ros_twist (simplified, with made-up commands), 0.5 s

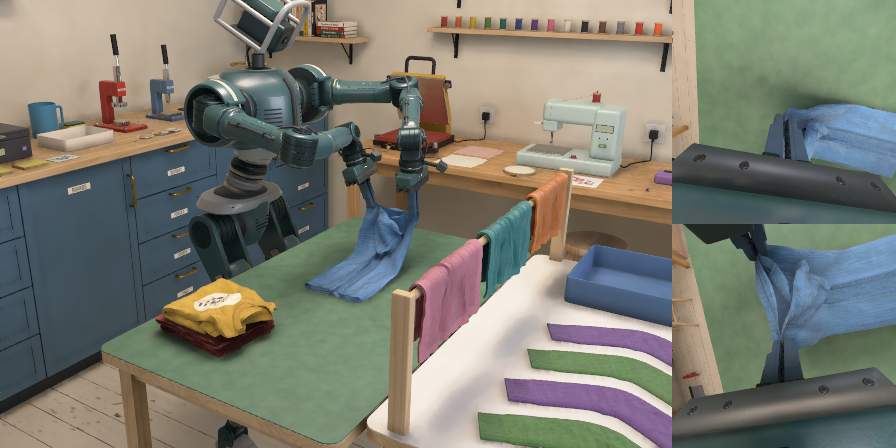R 376 69 931, 33 12 -94, 3 -99 -12, 4. L 508 81 927, 4 12 -99, 2 -99 -12, 5. Base. Camera 1333 -1582 1534, -52 79 -33, 84 55 0

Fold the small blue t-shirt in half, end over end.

right_twist: {linear: {x: 0.001, y: -0.008, z: 0.009}, angular: {x: 0.02, y: 0.00, z: 0.01}}
right_gripper: {position: 0.006}
left_twist: {linear: {x: 0.000, y: -0.008, z: 0.007}, angular: {x: 0.02, y: 0.00, z: 0.00}}
left_gripper: {position: 0.000}
cmd_vel: {linear: {x: 0.000, y: 0.000}, angular: {z: 0.000}}
